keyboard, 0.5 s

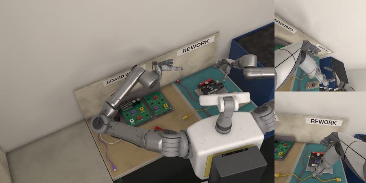R 380 1439 1338, -49 86 -12, -23 0 97, 104, tips 9 -10 133, 25 112 135, 7 113 135, -11 113 131. L 97 1228 1232, 93 16 32, 36 -40 -84, 104, tips 9 10 133, 25 -112 135, 7 -113 135, -11 -113 131. Base. Camera 1690, -7 76 65, 100 10 0

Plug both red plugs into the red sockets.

L> x30 index -7 0 0 middle 0 65 -54 ring 0 69 -56
